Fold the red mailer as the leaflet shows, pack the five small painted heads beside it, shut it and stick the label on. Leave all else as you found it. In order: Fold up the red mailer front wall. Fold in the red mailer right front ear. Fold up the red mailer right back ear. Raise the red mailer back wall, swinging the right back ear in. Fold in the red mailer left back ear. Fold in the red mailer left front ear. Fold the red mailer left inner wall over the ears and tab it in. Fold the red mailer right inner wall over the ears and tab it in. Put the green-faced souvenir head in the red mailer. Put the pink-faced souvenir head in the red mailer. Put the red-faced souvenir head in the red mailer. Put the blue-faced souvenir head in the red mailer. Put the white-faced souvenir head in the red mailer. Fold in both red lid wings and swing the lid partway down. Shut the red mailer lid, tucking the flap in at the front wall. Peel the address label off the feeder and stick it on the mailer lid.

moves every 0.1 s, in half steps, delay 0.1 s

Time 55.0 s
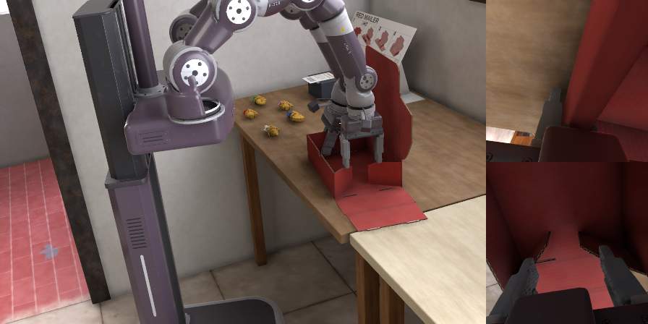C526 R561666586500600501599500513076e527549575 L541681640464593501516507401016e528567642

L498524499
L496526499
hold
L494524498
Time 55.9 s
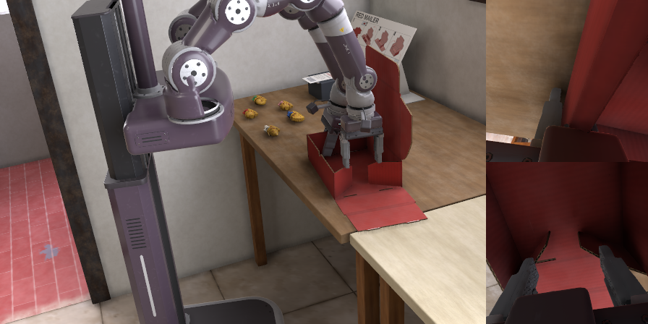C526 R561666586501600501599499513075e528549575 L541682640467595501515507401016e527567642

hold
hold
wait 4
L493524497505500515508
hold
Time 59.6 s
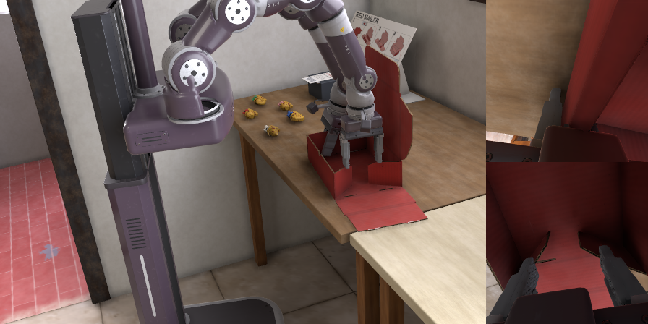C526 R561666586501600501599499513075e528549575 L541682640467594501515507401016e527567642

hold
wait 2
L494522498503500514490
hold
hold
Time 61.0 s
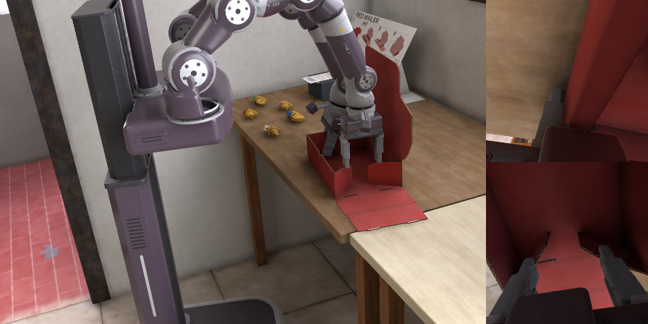C526 R561666586501600501599499513076e528549575 L541682639468595501515506401015e527567643

hold
hold
L494524498503500514508
hold
hold
L493522497
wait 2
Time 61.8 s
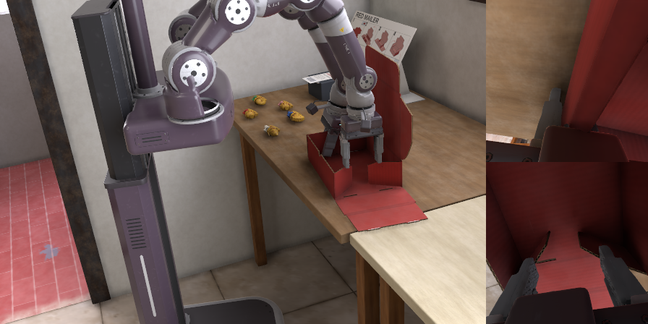C526 R561666586500600501599499513076e528549575 L541682640468595502516507402016e527567642

L493518497502502516490
L493512497502502516514
L493506497
L493504497503500514505
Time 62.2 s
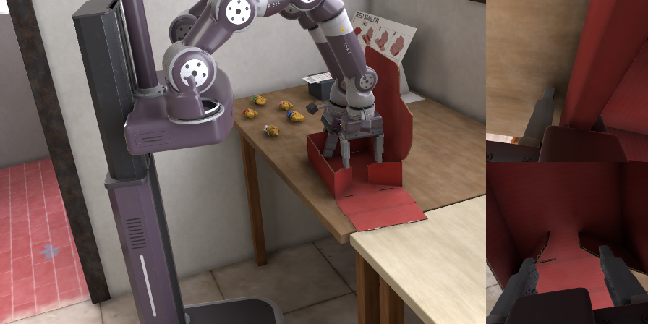C526 R561666586500600501599500513076e528549575 L541682640467595501516507401030e527567642

L495500496
L495498496
L497494497
L499492497
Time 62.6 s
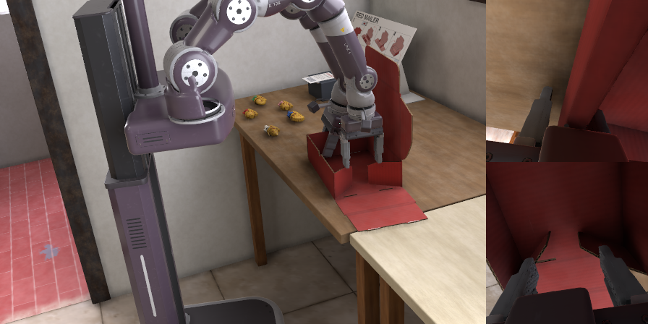C526 R561666586500600501599500513075e527549575 L541681639464593502516508402036e527567642

hold
L498498499501502503500
hold
hold
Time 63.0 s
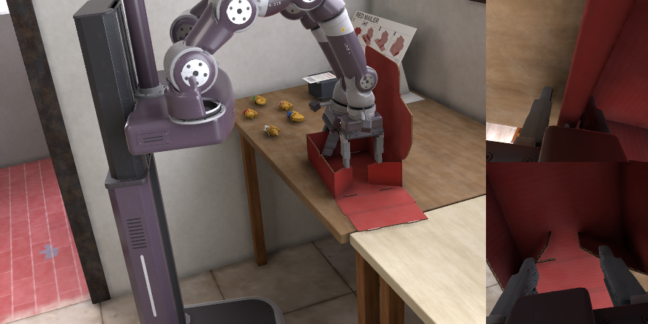C526 R561666586500600501599500513075e527548575 L541680639462593502515509401036e528567642

hold
hold
L497500501
hold
L497500501
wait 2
L500498500
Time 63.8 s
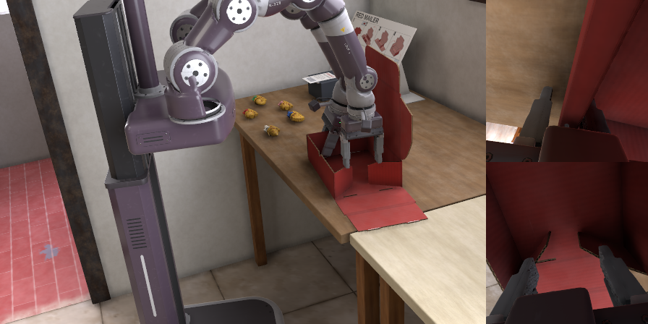C526 R561666586500600501599500513075e527548575 L540680639462592503515509401036e528567642

R498508499499500502506 L499496502500500500488
R496508499 L499494502
hold
L500498500
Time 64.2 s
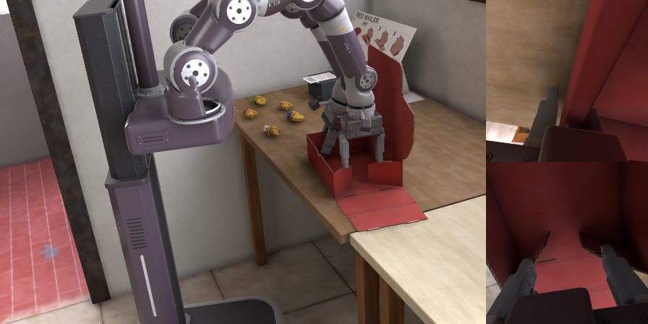C526 R561665586500600501599500513080e527548575 L540680639462592502515509401024e527566642

L500498500500500500476
hold
hold
hold
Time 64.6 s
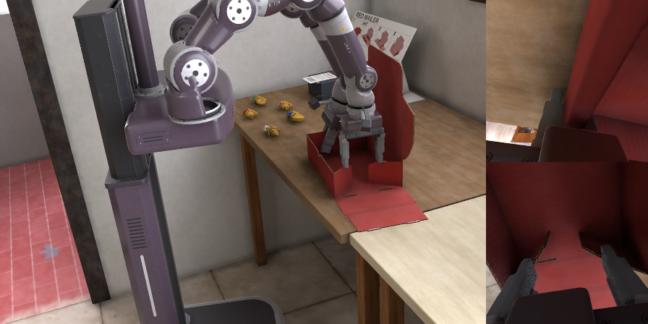C526 R561665586500600501599500513080e527548575 L541679639462593501515507401015e527566642

hold
hold
L499508502506502500507
L499514502
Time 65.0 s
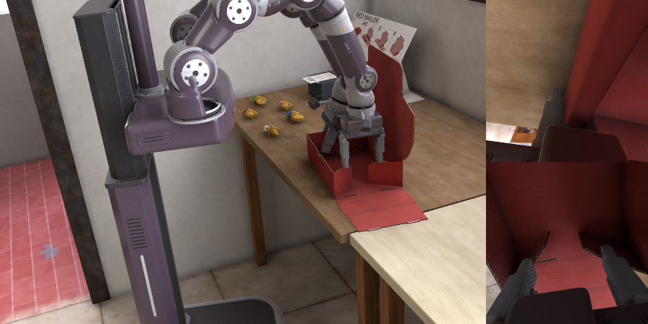C526 R561665586500600501599500513080e527548575 L541680639462593500515506401014e527566643

R497510497 L497518501
L497520501503500503507
L496520500
L496522500
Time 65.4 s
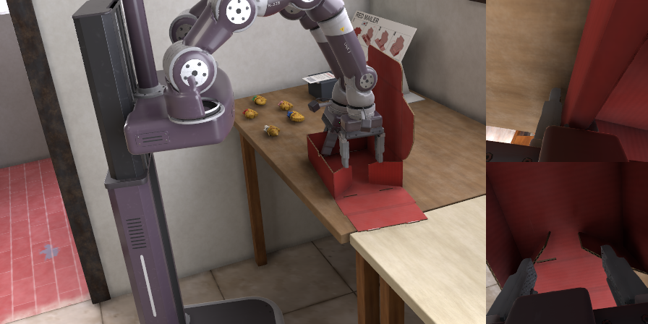C526 R561665586500600501599500513080e527548575 L541681640464593502515508401017e528567642

L494524500
L494524500
hold
L492520499
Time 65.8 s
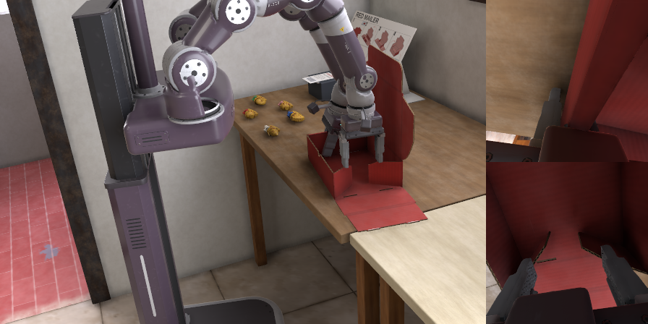C526 R561665586500600501599500513080e528549575 L541682640466594502514508401017e528568642

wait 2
R501488486499502502500 L492516499502498512490
R505470472499504502500 L492514499502498512506
R510472454500514500500 L492512499
R508488436500526500460 L492510499
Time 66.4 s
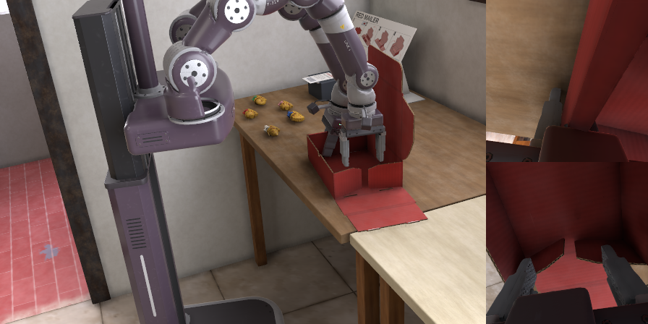C526 R561662583500600501599500511081e527546573 L541682640466594502514508401016e528568642

R510498426500532500460
R509502422499534502460
R508506419499534502468
R509510418498534499500
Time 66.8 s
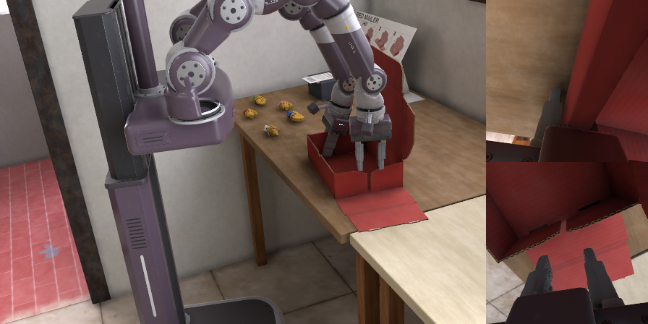C526 R563661567499600501599501488028e528544562 L542682640466594502515508401016e527567642

R509516418498534499500
R508524419498532499500
R509532418498532499500
R510538416497532501500
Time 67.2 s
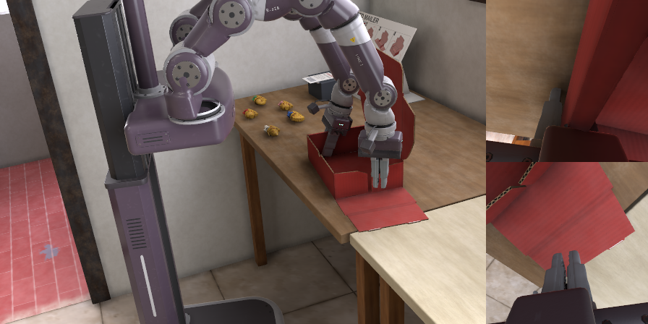C526 R565665549500600501593501464007e530548551 L542682639466594502515507401016e528568642

R508540419497528501500
R506544429498524499500
R505552455499516497500
R504558480498508499500
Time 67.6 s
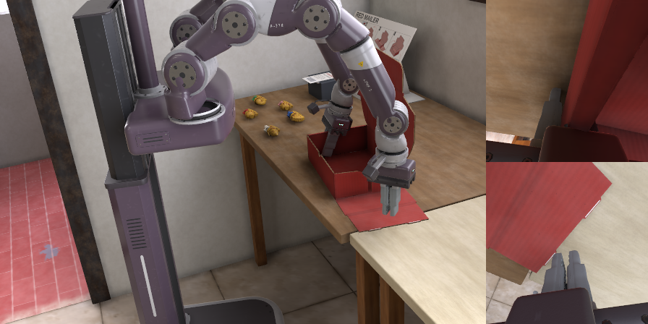C526 R567674532499600501583502445007e532557539 L542682639466594502515507401016e527567642

R501546496
R499526502
R499516502
R501512503
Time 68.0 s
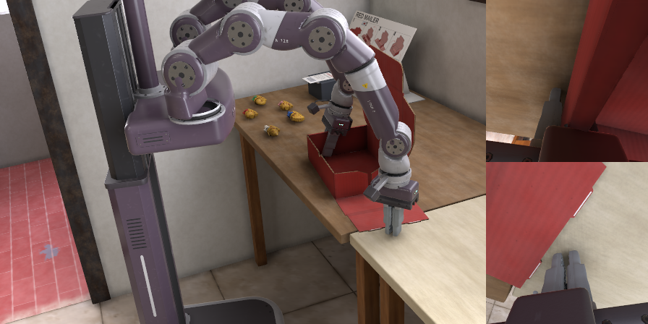C526 R568684529499600501581501442007e534566537 L542682639466594502515508401016e527567642

R499512502
hold
hold
R506508502
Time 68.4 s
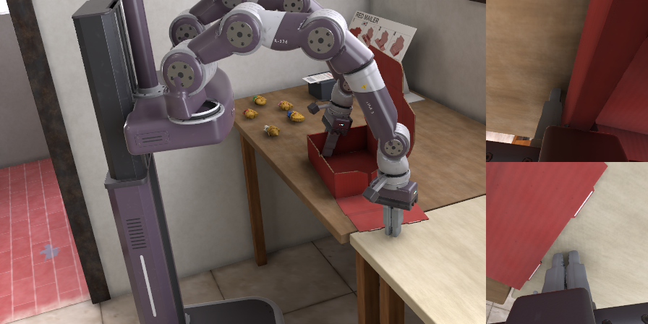C526 R568684529500600500581500442007e534567537 L542682639466594502515508401016e528568642

R511502504502498501500
R511502511
R503504514500498500500
R499504514 L491510501
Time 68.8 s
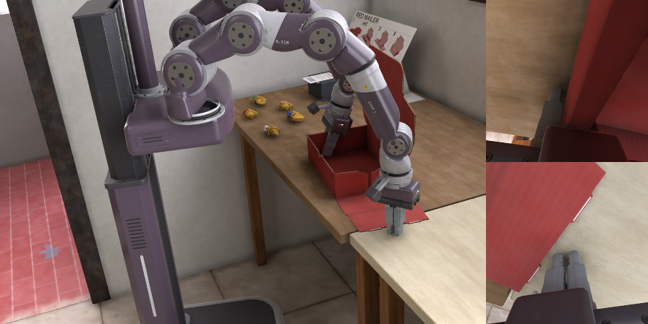C526 R569684530500600501582501442007e534567537 L542682639466594502515507401016e528568642

R499504514
R499504513
R499504513
hold
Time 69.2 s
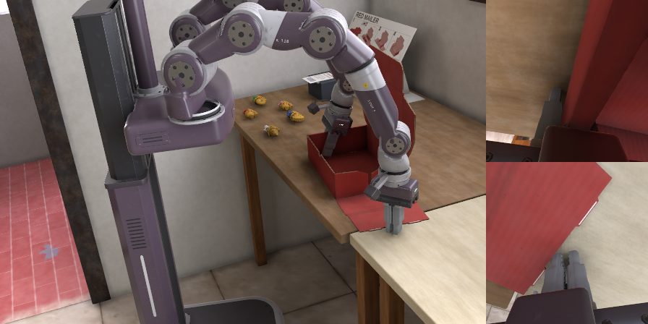C526 R569684531500600500582500442007e535567539 L542682639466594502515507401016e528568642

hold
R498502510
R498500510
R498496510
R499490513
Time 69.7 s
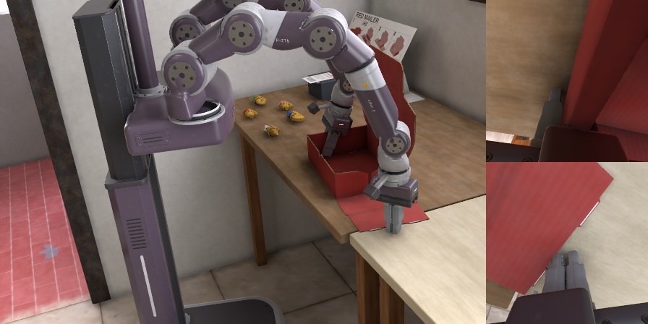C526 R569684532500600500582500443006e535566539 L542682639466594502515507401016e528568642

R499480514
R496474516
R494470519
R496470522
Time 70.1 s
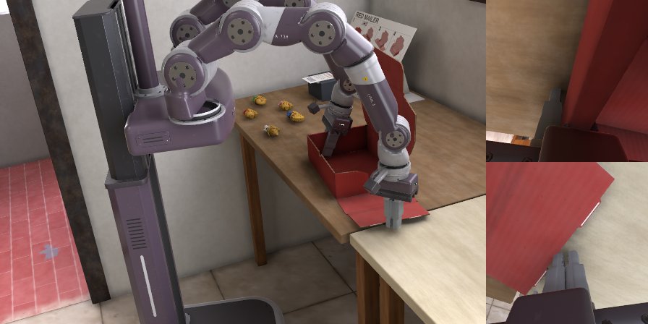C526 R569680532500600500582500443005e534563540 L542682639466594502515507401016e528568643

R494472526507506503500
R493472528514512503500
R494470526518516503500
R492474527519520506500
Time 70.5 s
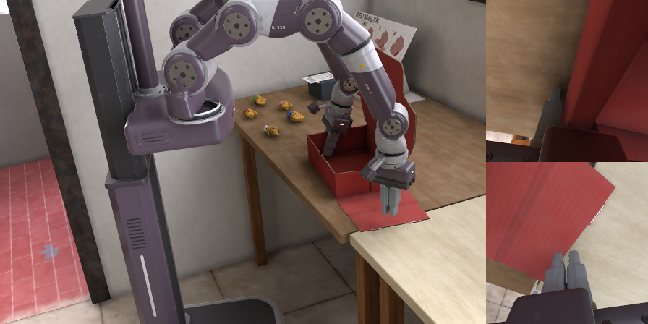C526 R568674537499600504579504439007e533557541 L542682640466594502515508401016e528568642

R491478533521520506500
R492484536520520508500
R492500525511522515500
R497516514505524521500
